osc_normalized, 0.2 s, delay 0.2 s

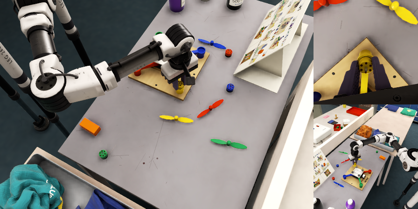R 721 47 61, 0 0 -100, -47 -88 0, 23. Base. Camera 965 -440 896, -29 40 -87, 87 48 -7

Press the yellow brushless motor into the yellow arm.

[0.001, 0.001, 0.007, 0.005, -0.003, 0.008, 0.40, 0.000, 0.000, 0.000]
